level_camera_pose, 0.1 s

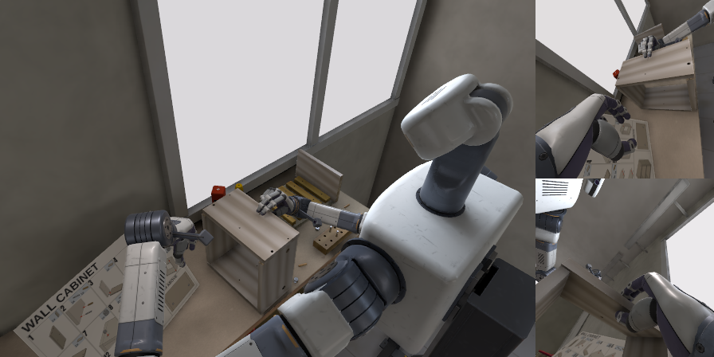R 11 778 772, -73 -1 -68, 1 -100 0, 13, tips 15 33 124, 23 61 126, 7 61 126, -10 43 56, -22 42 51. L -175 712 566, 1 100 0, -12 0 -99, 36, tips 15 -21 124, 24 -73 126, 7 -73 125, -10 -40 66, -22 -39 59. Base. Camera 1031, 2 64 77, 100 -4 0
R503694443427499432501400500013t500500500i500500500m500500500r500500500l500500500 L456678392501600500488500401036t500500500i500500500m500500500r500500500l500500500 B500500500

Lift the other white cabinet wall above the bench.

R503695443427499432501400500021t500494500i500505500m500505500r500500501
